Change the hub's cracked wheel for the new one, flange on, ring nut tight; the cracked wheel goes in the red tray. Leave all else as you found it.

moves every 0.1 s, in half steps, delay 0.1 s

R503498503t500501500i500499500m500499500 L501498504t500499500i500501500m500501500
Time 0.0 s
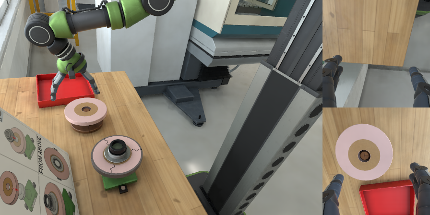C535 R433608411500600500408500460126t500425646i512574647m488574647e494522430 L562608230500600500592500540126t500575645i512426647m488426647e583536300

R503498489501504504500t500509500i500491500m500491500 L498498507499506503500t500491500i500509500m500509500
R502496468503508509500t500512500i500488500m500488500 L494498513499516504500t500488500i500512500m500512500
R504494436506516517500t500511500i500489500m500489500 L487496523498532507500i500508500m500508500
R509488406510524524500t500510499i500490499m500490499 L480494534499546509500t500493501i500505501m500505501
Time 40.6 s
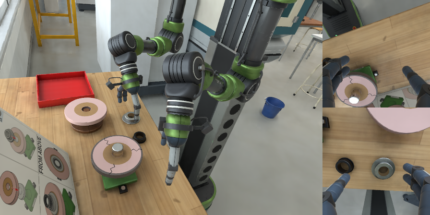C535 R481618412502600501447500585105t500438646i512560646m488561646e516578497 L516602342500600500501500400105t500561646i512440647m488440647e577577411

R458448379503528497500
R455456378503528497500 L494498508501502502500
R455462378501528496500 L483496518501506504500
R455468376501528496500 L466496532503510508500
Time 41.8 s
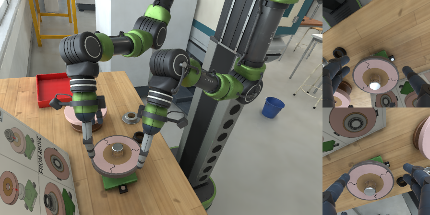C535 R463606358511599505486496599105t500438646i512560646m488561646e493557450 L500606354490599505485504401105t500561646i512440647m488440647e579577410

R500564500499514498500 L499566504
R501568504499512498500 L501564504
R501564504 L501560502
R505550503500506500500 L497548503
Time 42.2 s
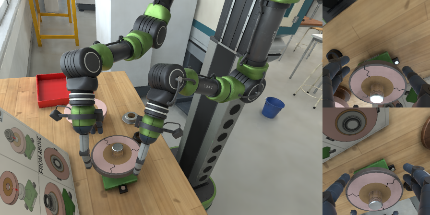C535 R462615357512599505493496600105t500438646i512560646m488561646e493556449 L499616355489599506484504401105t500561646i512440647m488440647e581577411

R515530501 L489528504500500500500
R523514501 L480512504
R528504501 L474502504
R528500501 L474498504
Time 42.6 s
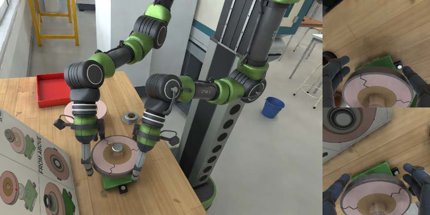C535 R464622357512599505496496600105t500438646i512560646m488561646e494557449 L497622355489599506484504401105t500561646i512440647m488440647e581577411

R523498501 L476498504
R521498499 L480498504
Lm500501500
Rt500503500m500494501 L489496506
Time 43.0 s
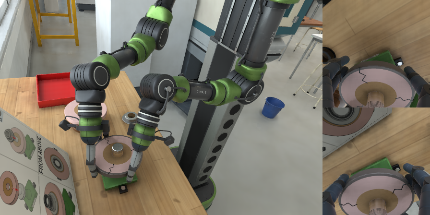C535 R467622356512599505497496600110t500436645i512560646m488565645e496558450 L494622355489599506485504401110t500565645i512440647m488436646e579577409

Rt500504501i500497501m500493502 Lt500495501i500502500m500505501
Rt500507502i500494501m500490503 Lt500491502i500505501m500508502
Rt500510502i500493501m500489503 Lt500487502i500507501m500511502
R512496504t500509502 L494494506t500488502
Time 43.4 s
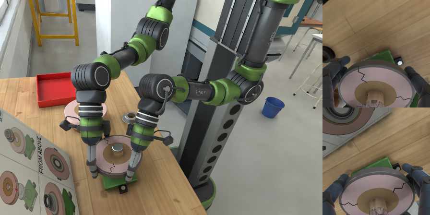C535 R467622356512599505497496600108t500436645i512557647m488567646e496558450 L494622355489599506485504401109t500565645i512442647m488435646e578577409

R512484504t500509501i500497500m500487502 L494482506t500490502i500503500m500510502
R512470504t500508501m500488502 L494468506t500493502i500499500m500508502
R512450504t500506501i500501500m500490502 L492448507t500495502i500497500m500507502
R512436504t500505501i500502500m500491502 L492432507t500496501i500496499m500506501
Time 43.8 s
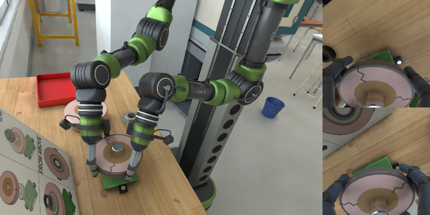C535 R467620356512599505497495600106t500437645i512553647m488567646e496558450 L494621355489599506485504401107t500564645i512446648m488434646e578577409

R512432504t500503501i500503500m500492502 L492430507
R511436507t500503501i500503500m500493502 L492434509t500491502i500501500m500509502
R503450516 L485446518t500488502i500504501m500511502
R492462528t500507502i500499500m500491502 L475458532t500489502i500503501m500510502
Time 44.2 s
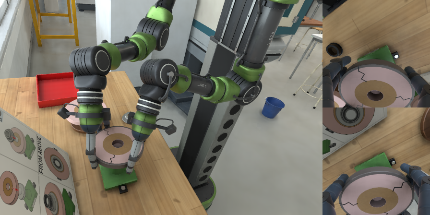C535 R467611356512599505497496600109t500436645i512556647m488567646e496558451 L494611355489599506485504401109t500565645i512444647m488434646e577578408

R478472547t500510501i500496500m500486502 L459468549t500492501
R464478563t500514502i500493501m500482503 L446476566t500494501i500499500m500510502
R453482581499500498500t500512502 L436478580501504502500t500496501i500498500m500509502
R446484592499504498500t500508501i500498500m500485503 L429482591501508502500t500497501i500497499m500509502
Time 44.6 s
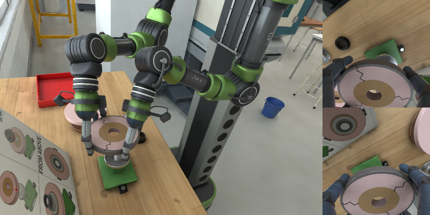C535 R462607364511599504497496600105t500439646i512552648m488569645e495560454 L488607362489599506485504401106t500562645i512446648m488432645e574578406

R443486601499508498500t500505501i500502500m500487503 L426484594501512502500t500498501i500497499
R440490606502514499500t500503501i500505499m500489502 L424486595501516502500t500497501
R441492608502520499500t500502500i500505499m500490502 L423488593501522502500t500494501i500501500m500511502
R441496610502526499500t500502500i500505499 L423492591501528502500t500492502i500503501m500514503
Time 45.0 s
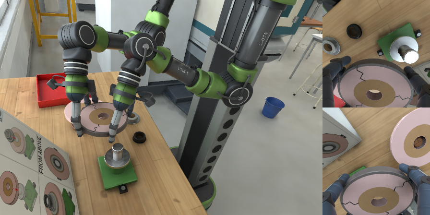C535 R451605379512599503502496600107t500437646i512553648m488568645e493565463 L477605376490599506479504402109t500564645i512443647m488432645e568578404

R442500612499532498500t500503501i500502500m500490502 L419496588501536502500t500491502i500504501m500515503
R443504614499538498500 L419500586503542501500m500513502
R445508615500544500500t500503501 L416504583503548501500t500492501
R447510614502548499500t500505501i500498500m500488502 L415508581503550503500
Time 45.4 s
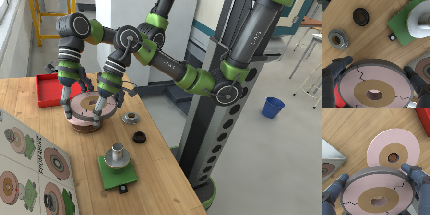C535 R440606396513599501520496598109t500437646i512556647m488569645e494569473 L465606389492599508462504408107t500563646i512446648m488433646e560578404

R448514612500550500500t500509501i500496500m500484503 L415510581501552504500
R450516609500548500500t500510501i500494500m500482503 L413512581501550504500t500494502i500499500m500512503
R449518607500544500500i500496500m500485503 L414514583501546504500t500496501i500498499m500511502
R448520605500540500500t500505501i500500501m500486503 L412516586501542504500t500497501i500497499m500510502
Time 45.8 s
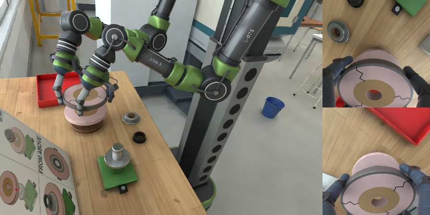C535 R430609414513599498545496589105t500438645i512552647m488569645e496573483 L453609400494599510439504421107t500563645i512446648m488432645e551577405

R447520602500536500500t500503501i500503500m500488503 L414516590503538501500t500496501i500498500m500511503
R445520600500532500500t500502501i500504500m500489503 L414516591503534501500t500495501m500512503
R444520598500526500500t500502500i500504499m500490502 L415516593503528501500
R443520597500522500500 L417516595503524503500t500492501i500503500m500516503
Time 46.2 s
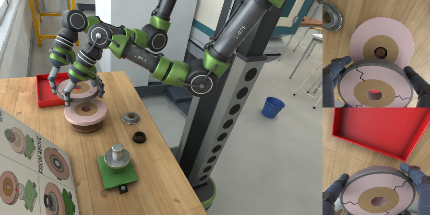C535 R420612430512599495562496578108t500437645i512555648m488569645e498574489 L439613413497599511424505435109t500564645i512444648m488433646e541574407

R443520595500518500500t500504501i500500499m500488503 L420516596501520504500t500488502i500505500m500518503
R442522593500516500500i500499500 L422516595503518503500i500506500
R442522591500514500500t500504501m500490502 L423518597501516502500t500490502i500503501m500515503
R443524588500512500500t500503501i500501500 L424520597503514501500t500494501i500498500m500513502
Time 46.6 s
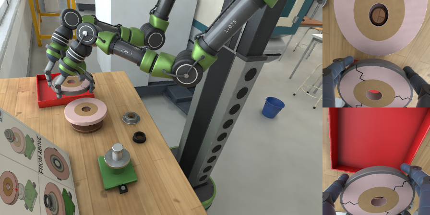C535 R410616446512599494570496571109t500436645i512556647m488568645e496574493 L427617426498599512418505443105t500563645i512448648m488433646e529569412

R443526584500508500500 L428522595t500496501i500496500m500512502
R447528576500506500500i500501500 L435522589503508503500t500497501i500495499m500511502
R459530560t500504501 L448524572t500497501i500496499m500510502
R473530540t500506501i500499500m500489502 L461522555
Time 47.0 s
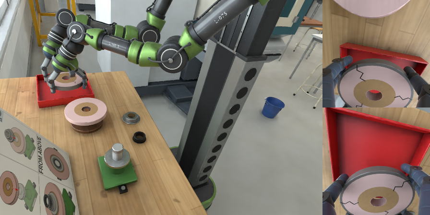C535 R400621460512599494573495568110t500436645i512556647m488568645e491573496 L416622439499599512415505447108t500564645i512445648m488433646e517561418

R488520521m500488503 L478514535t500493501i500501500m500514503
Rt500507502i500498501 L488504521501502504500t500491502i500503501m500515503
Lm500514503
Rt500505501i500500501m500489502 Lt500493501
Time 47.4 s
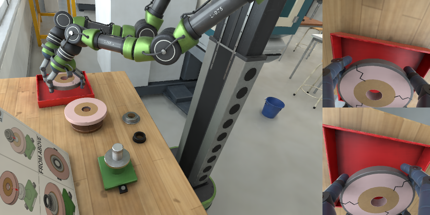C535 R396625465512599494574495567108t500437646i512555647m488569645e488572497 L412625444498599512415505448107t500563645i512445648m488433646e511557421

Rt500506501i500499500m500487503 Lm500513503
Rt500509501i500496500m500482503
R509496495500500500500t500512501i500494500m500480503 L497490509
R510496499500502500500t500510501i500496500m500483503 L500490513501504502500
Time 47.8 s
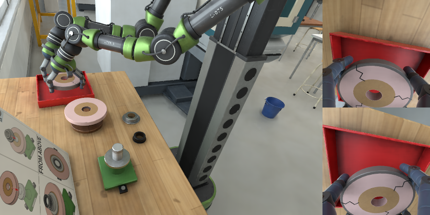C535 R396625465511599494574496567106t500438646i512553648m488569645e488572497 L412625444498599512415505448107t500563645i512446648m488432646e511556421

R513504500t500507501i500500501m500485503 L501498515t500496501i500499499
R512518498t500504501i500503500m500487503 L502512512501502502500i500498499m500513502
R509532495497498499500t500503501i500504500m500488503 L501526510503498501500m500512502
R506542492497496499500t500502501i500504499m500489502 L499536509t500496501i500498500m500511502
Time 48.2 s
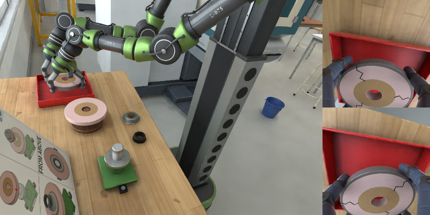C535 R397628466511599494574496567107t500437645i512553648m488569645e489573497 L413628445498599512414505449108t500564645i512445647m488433646e511556422

R506542492t500502501i500504499m500490502 L499538509503496501500t500496501i500498500m500510502
R506538492500496500500t500504501i500501500m500489503 L499534509i500498500
R506528492500496500500t500507501i500498500m500487503 L499522509501498502500i500499500m500511502
Rt500510501i500496500m500484503 Lt500493501i500502500m500512502
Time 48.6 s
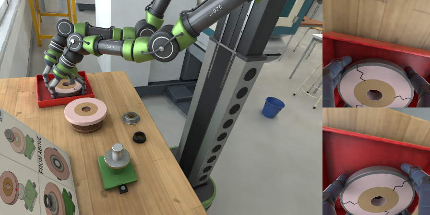C535 R397634466512599494573495568109t500436645i512556647m488568645e489573497 L413634445498599512415505447109t500564645i512443647m488433646e509555423

Rt500511502i500495500m500483503 Lt500492502m500513503
Rt500508502i500498501m500485503 L498498507503500501500
Rt500506501i500501500m500487502 Lt500493501
Rt500504501i500503500m500489502 Lt500494501i500499500m500511502
Rt500502501m500492502 Lt500496501m500508502
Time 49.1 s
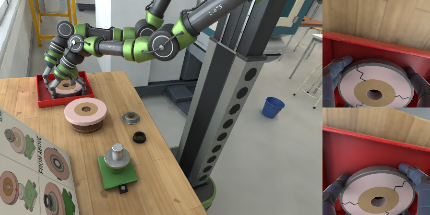C535 R397635465511599494573496569107t500437645i512553648m488569645e488572497 L413635445497599511416503447108t500564645i512445647m488433646e509554423

Rt500501500i500501500m500497501 L499496504t500499501i500499500m500503501
R506502494t500499500i500499500m500501500 Lt500501500m500499500
Rt500498500i500501500m500502500 L501496502t500502500i500498500m500498500
R503500497t500500501i500499500m500499500 Lt500500501i500499500m500501500
R503500501t500499501i500501501m500500501 L503496497t500500501i500498500m500500501
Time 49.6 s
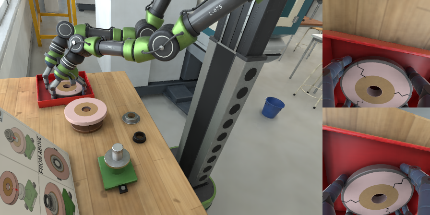C535 R397635465511599494573496569112t500435645i512555647m488572644e488572497 L413635446497599512416504447113t500567644i512444647m488430645e509554423

R501500504t500497501i500503501m500502501 L504498494t500503500i500496500m500497500
R500502506t500494500i500512500m500503502 L508498491t500505500i500489500m500496501
R496498508t500494500i500516499m500501502 L510496491m500498501
R498480507502502499500i500512498m500497501 L508478491500502500500t500501500i500492499m500503501
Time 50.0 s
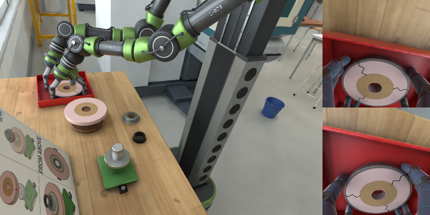C535 R397635465511599493573496569118t500432646i512559648m488575645e488572497 L413635445497599512415504447119t500570645i512439648m488427645e509555423

R500460506502504499500i500504499m500493501 L504458494500504500500t500499501m500505501
R503442503500506500500 L501442496500506500500
R504436501t500504500i500497500 L504436492t500495501i500503500m500504500
R501440497500500500500t500511500i500496500m500496500 L518440473500500500500t500495500i500505500m500505500
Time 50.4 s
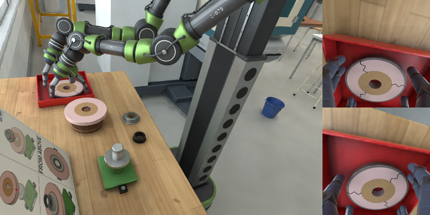C535 R396631466511599494574496568125t500427646i512569647m488569647e488572497 L413630444497599512415504448123t500571646i512432647m488430647e512557421

R499446490500494500500i500496500m500496500 L537448452500494500500
R506450462502484499500t500504500i500496500m500496500 L554452434500484500500t500496500i500504500m500504500
R519452430500474500500t500502500i500496500m500496500 L566454426500474500500t500496500i500503500m500504500
R534456407500464500500m500496500 L576456424500464500500m500502500
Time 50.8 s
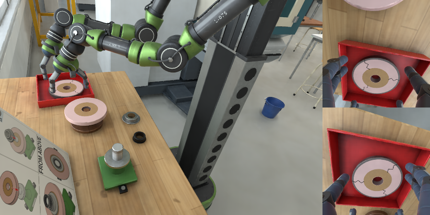C535 R396622465511599494572496569110t500437646i512564647m488565647e487572497 L417621439497599512416504446112t500565646i512437647m488436647e518562418

R545460395500458500500t500507501i500498501m500497501 L586462428500458500500t500488501i500509501m500509501
R553468392500454500500t500501500i500499500m500498500 L592470434499454498500t500498500i500502500m500502500
R557478391500452500500t500506501i500496501m500495501 L596480439499452498500t500490501i500508501m500508501
R558488388500450500500t500497499i500499499m500500499 L594488441499450498500t500505499i500496499m500497499
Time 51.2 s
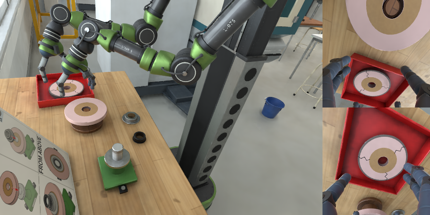C535 R402616450512599497556496583104t500441646i512562648m488561647e487571493 L430615427494599512429504430097t500557646i512443647m488442647e530569413

R558496388499450498500t500503500i500499500m500498500 L593496442499450498500
R559500386499450498500t500496499i500501499m500502499 L589502443500448500500
R560504383497450499500 L586508442500448500500
R562508381498450501500 L582510441500450500500
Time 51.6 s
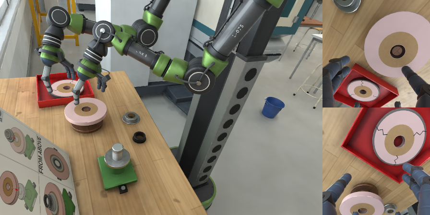C535 R411614433513599501531495595101t500441646i512560647m488559647e487570487 L445614418491599510450504413104t500561646i512440647m488440647e541574410

R562510383498452501500 L575512441499452498500
R555510398500458500500 L565512449499458498500
R544508416500466500500 L551510458499466498500
R529506446 L533506472
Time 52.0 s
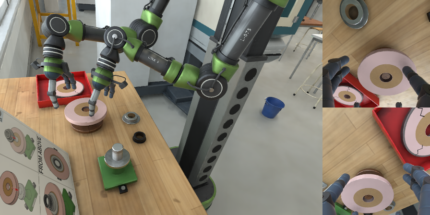C535 R421616414512599504505495600105t500438645i512560647m488561647e486568479 L457616409489599508475505403105t500562646i512439646m488439646e551576407

hold
hold
hold
R503498501
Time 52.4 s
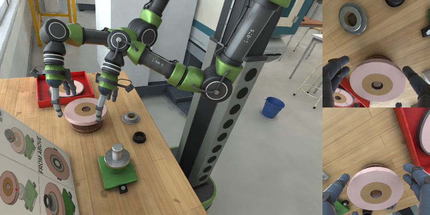C535 R424617408512599505496495600106t500438645i512560647m488561647e485567476 L461617406489599507484505401105t500562646i512439646m488439646e554577406

hold
L503500501500498500500
hold
R503500501 L503502501
R503504503500498500500 L503506501
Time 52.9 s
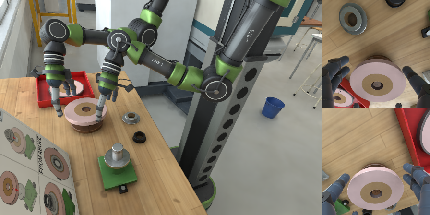C535 R424617408512599505497496600106t500438645i512560647m488561647e485567476 L461617406489599506484505401105t500562646i512439646m488439646e554577406

R503516503 L503518501
R503532503 L503534501
R503546501 L503546501
R504550501 L500550500
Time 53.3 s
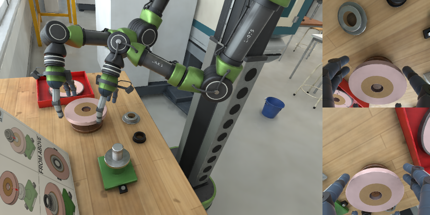C535 R425619408512599505496495600106t500438645i512560647m488561647e485567476 L461619406489599506485504401105t500562646i512439646m488439646e554577406

R510536499 L494538500
R521520499 L485520501
R527506498 L478506503
R529502499 L476500504
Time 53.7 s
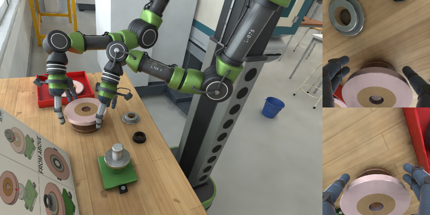C535 R426626408512599505496495600106t500438645i512560647m488561647e486568476 L460626406489599506484505401105t500562646i512439646m488439646e554577406

R527498499 L476498504
R523498501 L480498502
R519498500 L484496503
Rt500502501m500495501 L488496502m500504501
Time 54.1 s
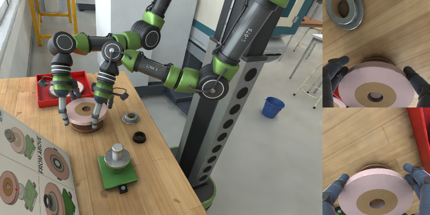C535 R429626408512599505496496600109t500436645i512560647m488565646e489569478 L457626406489599506485505401109t500564645i512439646m488436646e550576407

Rt500503501m500493502 Lt500497501m500506502
R511500501t500504501m500491502 Lm500508502
R511500501499500498500t500505501i500498500m500493502 Lt500496501m500509502
Rt500509502i500495501m500490503 Lt500495501m500511502
R511496501t500513502i500492501m500487503 L494490502t500494501i500503500m500507502
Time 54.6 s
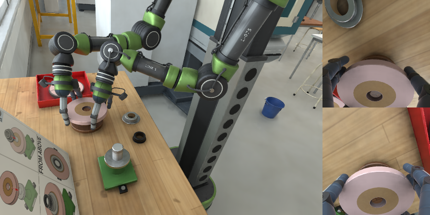C535 R430626407512599505496496600111t500436645i512560647m488567645e489569478 L456626406489599506485505401111t500564645i512439646m488433645e550576407

R511488501i500493501m500486503 L494482502t500491502i500506501m500509502
R511476501t500511502m500486503 L494470502t500490502i500507501m500511503
R511462501t500507501i500499500m500487502 L494458502t500493502i500504501m500510503
R511456501t500504501i500503500m500489502 L495452504t500496501i500501500m500509502
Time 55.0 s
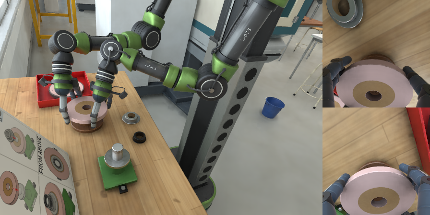C535 R430624407512599505496496600105t500439646i512553648m488569645e489569478 L456624406490599506484504401106t500562646i512445647m488432645e550576407

R511456501t500502500i500504499m500490502 L495452504t500498500i500498500m500509502
R513460496t500501500i500505499 L497456497
R518466484500498500500m500491502 L504460488499498503500
R531470467500496500500t500501501i500503500 L516464472499496503500t500497501
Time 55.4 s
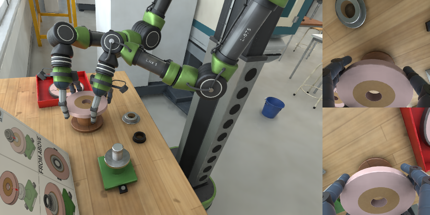C535 R430618407512599504496496600108t500437645i512556647m488569645e489569478 L456618406489599506485504401108t500563645i512444647m488432645e549576407

R544470448499494498500m500492502 L529466455501494502500
R555468429499492498500 L541464438501492502500i500499500m500508502
R563464418t500506501i500498501m500488503 L549460425t500495501i500501500m500509502
R568460412t500511501i500494501m500485503 L555458417t500493501i500502500m500510502
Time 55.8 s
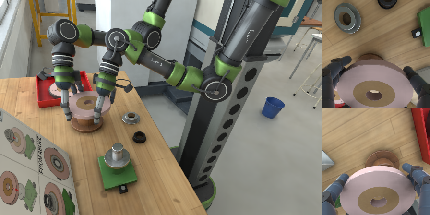C535 R435613399512599505493496600111t500436646i512559647m488568645e490568475 L461613399489599506488504401108t500563645i512443647m488432645e553577406

R569458410500500500500t500517502i500489501m500480504 L557456412t500492501i500503500m500512502
R572462411500504500500m500478504 L558458409498504501500m500511502
R574466410499506498500t500512501i500495500m500482503 L558464407498506501500t500496501i500500501m500510502
R574476412499508498500t500507501i500502500m500484503 L559472405498508501500t500498501i500498500m500509503
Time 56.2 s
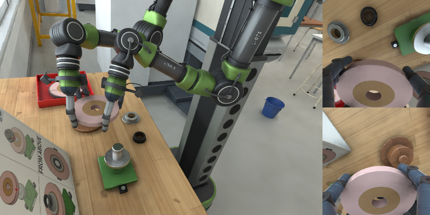C535 R445607386511599505493496600104t500439646i512551648m488569645e491566468 L471608385489599506487504401106t500561645i512446647m488431645e561578404

R576484410499508498500t500504501i500504500m500487503 L561482404t500499501i500497500
R577494409t500503501i500506499m500488503 L563490403499504503500i500497499m500508502
R577500407t500502500i500505499m500489502 L564498405t500496501i500500499m500511503
R574506410t500502500i500504499m500490502 L560504413t500491501i500504500m500515503
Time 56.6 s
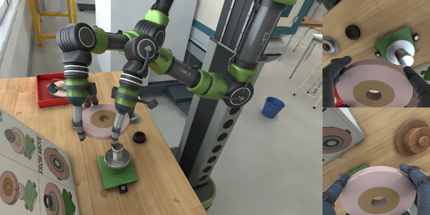C535 R456606371512599505497495600107t500437645i512555648m488569645e493563460 L482606370489599507484505401109t500563646i512443647m488431646e569578404

R568508419t500504501i500501500m500489503 L554508421t500486502i500508501m500518503
R558510433 L544510435m500516503
R546510449497498499500t500503501m500490502 L533510453498498501500t500491501i500502500m500514502
R535510465t500504501m500489502 L522506470t500494501i500497500m500512502
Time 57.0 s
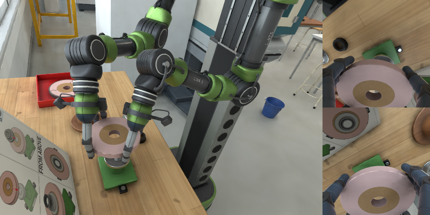C535 R465607359512599505497495600109t500437645i512557647m488569645e495559453 L491608357489599507484505401104t500561646i512450648m488432646e574578407

Rt500507501i500498500m500487502 Lt500497500i500495499m500511502
Ri500497500m500486503 Lt500498500i500495499m500509502
Lt500498500i500495499
Rt500505501i500499500m500487503 Lt500499501m500508502
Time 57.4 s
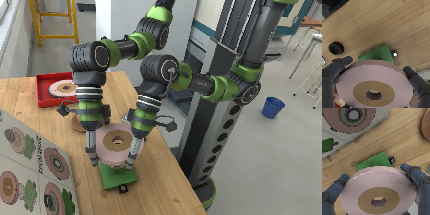C535 R467609356512599505496496600107t500438645i512555647m488569645e496558450 L493609355489599506485504401107t500563645i512445647m488432645e576578408

Rt500503501i500502500m500489503 Li500497500m500507502
R509496501500500500500t500502501i500504500m500490503 L494496502i500498500
R508500499t500502500m500491502 L494498500t500496501i500499500m500507502
R507502496t500503501i500502500m500490502 L493500498t500492501i500503500m500511502
R507506496t500508501i500498500m500487502 L493504498t500487502i500507501m500515503
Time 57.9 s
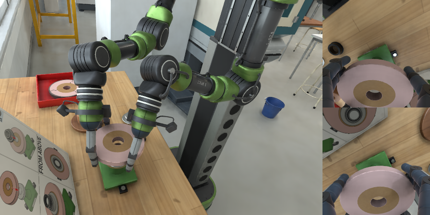C535 R467609356512599505496496600110t500436645i512558647m488568645e496558450 L493609354489599506485504401110t500564645i512442647m488432646e576578408

R508508497t500512502i500494500m500484503 L494508500t500485502i500509501m500517503
R508510499m500483503 L494510502t500488502i500506501m500515503
R509512501t500508501i500497500m500485503 L495510504t500493501i500501500m500513502
R509512501t500505501i500502500m500487503 L495510504t500496501i500496500m500512503
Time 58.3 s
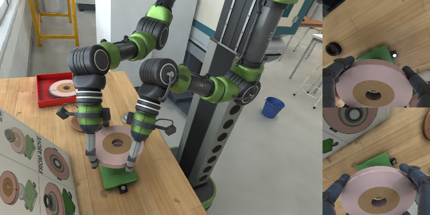C535 R467611355512599505495496600106t500438645i512553647m488569645e496557449 L493611354489599506485504401104t500561646i512450648m488431645e576578408

R509512501t500503501i500504500m500488503 L495510504t500498500i500494499m500510502
R509512501t500502501i500505500m500489503 L494510502t500499500
R509512501t500501501m500490503 L494510502i500496499m500509502
R508512499t500502501 L494510502t500498501i500497500m500508502
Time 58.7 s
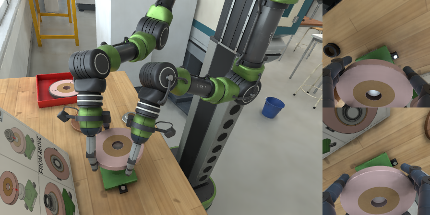C535 R467614355512599505496496600109t500437645i512556647m488569645e496557449 L493614354489599506485504401108t500563645i512444647m488431645e576578408

R508512499t500506501i500498500m500486503 L494510502t500499501
R508512499t500512501i500494500m500482503 L494510502t500498501
R508512499t500517502i500490501m500478504 L494510502t500495501i500502500m500511503
R508512499t500514502i500493501m500480503 L494510502t500491501i500505500m500514503
